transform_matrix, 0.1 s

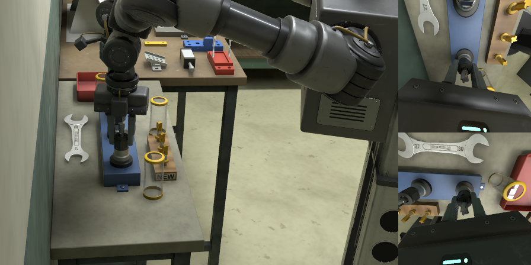R 589 -56 96, 0 0 -100, 57 -82 0, 29. L 513 172 97, -1 0 -100, -99 -12 0, 29. Base. Camera 211 1352 786, 10 -87 -48, -99 -15 7
right matrix: 0.821 0.571 -0.001 0.589 0.571 -0.821 0.000 -0.056 -0.001 0.000 -1.000 0.096; gripper: 0.029
left matrix: 0.118 -0.993 -0.005 0.513 -0.993 -0.118 0.002 0.172 -0.003 0.005 -1.000 0.097; gripper: 0.029
base: 0.000 0.000 0.000

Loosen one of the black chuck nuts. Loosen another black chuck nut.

right matrix: 0.611 0.792 -0.001 0.589 0.792 -0.611 0.000 -0.055 -0.001 0.000 -1.000 0.096; gripper: 0.000
left matrix: 0.408 -0.913 -0.006 0.513 -0.913 -0.408 0.000 0.172 -0.003 0.005 -1.000 0.097; gripper: 0.000
